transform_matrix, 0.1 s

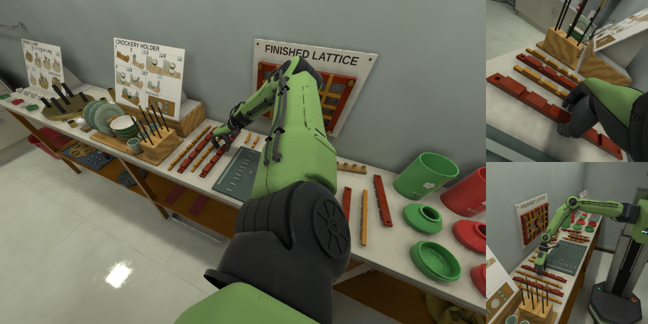R 430 -585 28, 0 5 -100, 100 -1 0, 35, tips 15 22 124, 24 72 125, 7 72 125, -10 40 66. Base. Head -65 48. Camera 83 -72 606, 28 -61 -74, -91 -42 0
matrix: 0.015 1.000 -0.003 0.430 0.999 -0.014 0.048 -0.585 0.048 -0.004 -0.999 0.028; gripper: 0.035; thumb: 0.015 0.022 0.124; index: 0.024 0.072 0.125; middle: 0.007 0.072 0.125; ring: -0.010 0.040 0.066
base: 0.000 0.000 0.000
head: -1.134 0.837

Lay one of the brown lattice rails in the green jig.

matrix: 0.019 1.000 -0.003 0.430 1.000 -0.019 0.009 -0.584 0.009 -0.003 -1.000 0.022; index: 0.024 0.071 0.126
head: -1.131 0.838
